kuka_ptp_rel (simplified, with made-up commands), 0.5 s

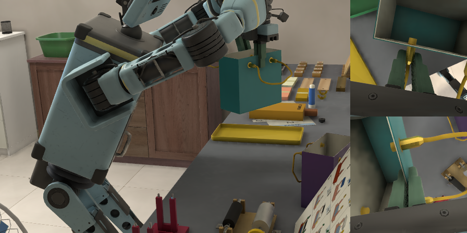R joints 140 20 -85 79 -70 107 -157, 514 -95 375, 1 0 -100, 64 -77 0, 3. L joints 140 23 -81 98 -75 86 -152, 478 18 379, 23 -27 -94, -77 -64 -1, 11. Torso joints 415. Base. Camera 388 -1720 714, -8 95 -29, 100 7 -5

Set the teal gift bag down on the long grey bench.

R: PTP_REL {A1 0.00, A2 -0.10, A3 0.14, A4 0.03, A5 0.03, A6 -0.05, A7 -0.18}
R: GRIP(0.0)
L: PTP_REL {A1 -0.12, A2 -0.22, A3 0.07, A4 -0.16, A5 -0.15, A6 -0.26, A7 0.07}
L: GRIP(29.5)
